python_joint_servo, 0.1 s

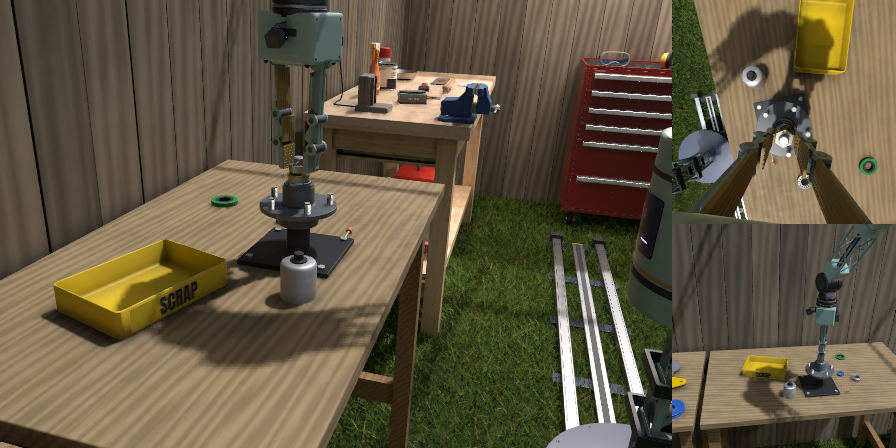R joints -19 41 101 0 38 129, 769 258 186, 0 0 -100, 94 -35 0, 41. Torso joints 229. Base. Camera 423 1234 460, 25 -90 -36, -96 -28 3
arm.servo_j([-0.334, 0.714, 1.769, 0.004, 0.659, 2.255])
arm.gripper.move(0.041)
torso.move(0.229)
base.move(0.000, 0.000, 0.000)

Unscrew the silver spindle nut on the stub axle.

arm.servo_j([-0.334, 0.714, 1.768, 0.003, 0.660, 2.246])
arm.gripper.move(0.001)
